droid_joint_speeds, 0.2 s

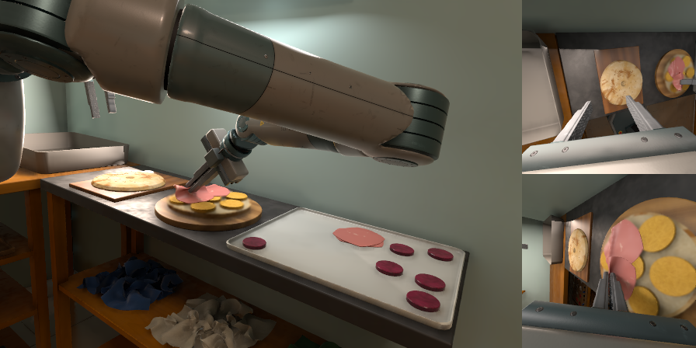R joints 69 59 -84 121 -93 39 -107, 550 -126 72, 22 71 -67, -20 -64 -74, 4. L joints 105 44 -99 76 -65 88 20, 684 291 225, -6 -26 -96, -21 -94 27, 80. Torso joints 657. Base. Camera -198 -564 307, 92 32 -22, 34 -94 8

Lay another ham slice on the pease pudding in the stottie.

[0.04, -0.04, 0.02, -0.01, 0.03, 0.04, 0.02, 0.80, 0.00, 0.00, 0.00, 0.00, 0.00, 0.00, 0.00, 0.37, 0.000, 0.000, 0.000, 0.00]
